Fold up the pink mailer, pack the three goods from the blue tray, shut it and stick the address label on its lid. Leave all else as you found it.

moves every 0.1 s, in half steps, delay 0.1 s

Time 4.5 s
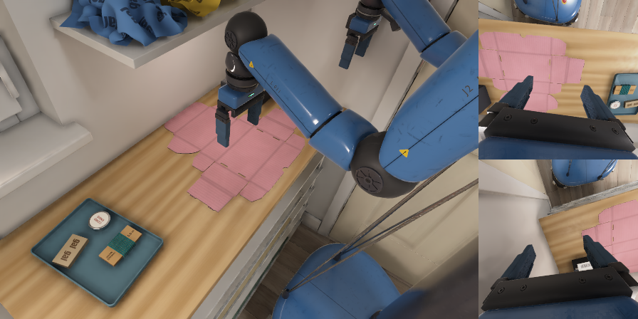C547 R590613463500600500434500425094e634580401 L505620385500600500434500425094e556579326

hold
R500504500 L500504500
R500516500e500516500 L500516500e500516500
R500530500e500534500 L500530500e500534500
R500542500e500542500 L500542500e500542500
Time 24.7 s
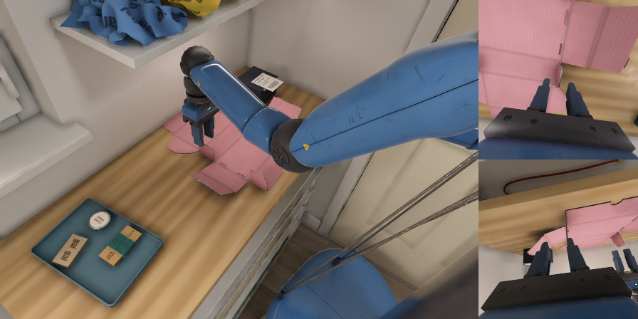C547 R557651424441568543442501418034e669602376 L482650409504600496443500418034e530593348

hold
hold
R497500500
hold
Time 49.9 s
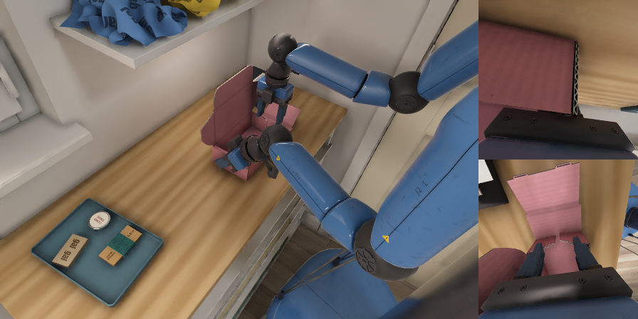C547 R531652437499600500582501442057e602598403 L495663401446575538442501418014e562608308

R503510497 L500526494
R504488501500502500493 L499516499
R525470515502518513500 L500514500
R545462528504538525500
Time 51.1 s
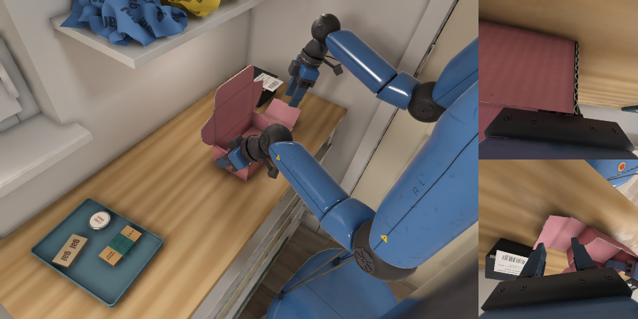C547 R549644453476597495500495400050e619604402 L495663401447575538442500419014e562608308

R526512560477560495500
R522520567474558493500
R518542566478550491500
R512560558483538492500
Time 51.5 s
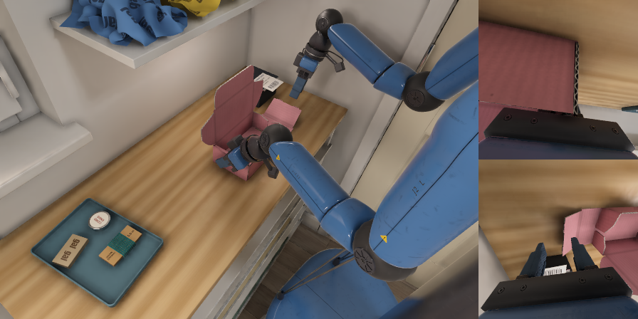C547 R554647466476596489456479413050e618602410 L495663401447575538442500419014e562608308

R507542534491522495500
R502514510
hold
hold
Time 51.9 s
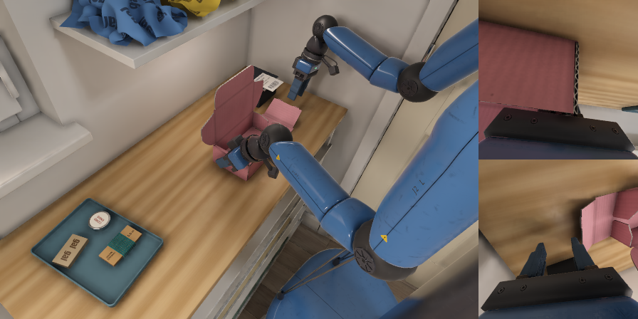C547 R556654472478596486444475421050e616599416 L495663401447576538442500419014e562608308

R499502501
hold
R497516494499500501500
R494540483494500503500
R485528469486500509500
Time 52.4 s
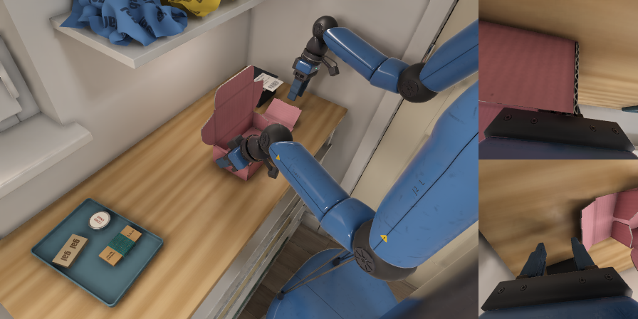C547 R555657471477596485444475421050e616600415 L495663401447576538442500419014e562608308

R470484456475502518500
R461460448467502524500
R458464442461500527500
R458478442463500526500
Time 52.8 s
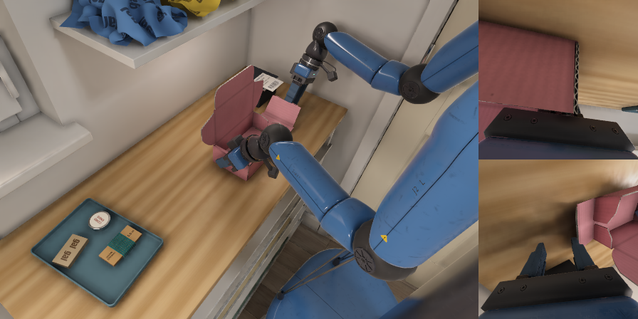C547 R550654462466589470447456427050e617600415 L495663401447576538442500419014e562608308

R457490444467500524500
R457500444475500518500
R460508446486500509500
R463510449
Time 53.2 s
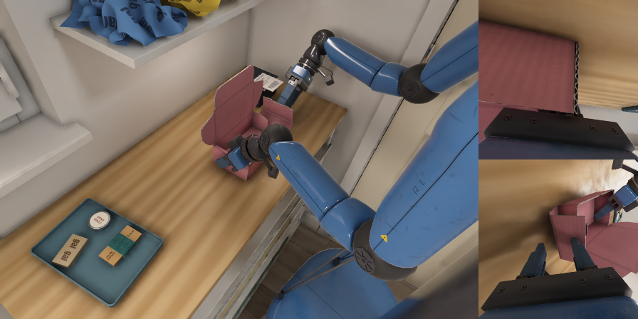C547 R540651448451571450458430442050e616600414 L495663401447576538442500419014e562608308

R466504455499500501500
R470498462
R475496468
R479496473501498499500
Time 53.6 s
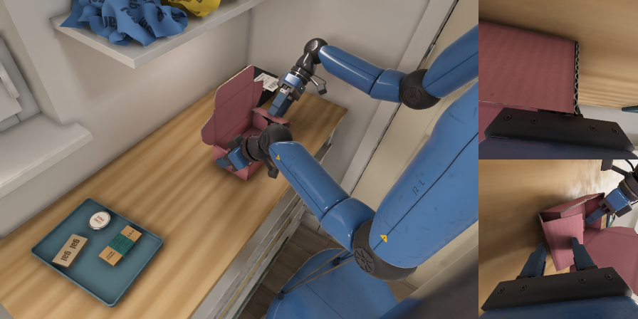C547 R533652439450570449459429443050e616601410 L495663401447576538442500419014e562608308

R481498477503500497500
R485504481515500489500
R490512488533500476500
R493516493545500466500
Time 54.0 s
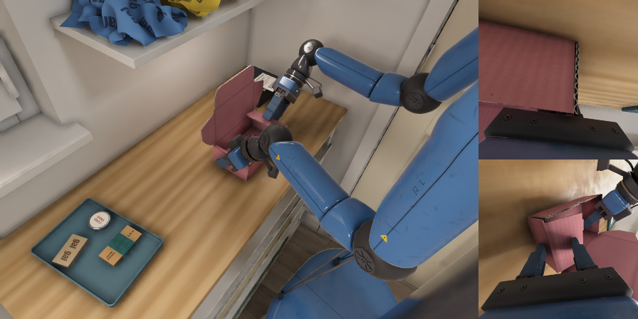C547 R530651434453575453456434439051e615602407 L495663401447576538442500419014e562608308

R494516495551500463500
R496518496550500464500
R497522497544500467500
R494522503542500481500
